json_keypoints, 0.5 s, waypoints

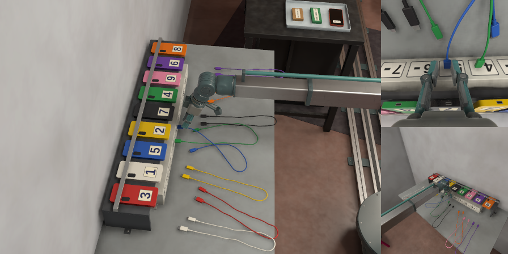R 1063 -5 63, 35 0 -94, 0 100 0, 25. Base. Camera 903 1226 1434, 8 -66 -75, -99 -11 0
{"arm": {"points": [1021.1, -4.9, 175.9, 1062.8, -27.4, 63.4, 1062.7, 17.6, 63.3]}, "base": [0.0, 0.0, 0.000]}

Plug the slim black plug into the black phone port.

{"arm": {"points": [946.2, -105.6, 176.0, 989.1, -124.3, 63.2, 985.0, -79.4, 63.3]}, "base": [0.0, -0.2, 0.000]}
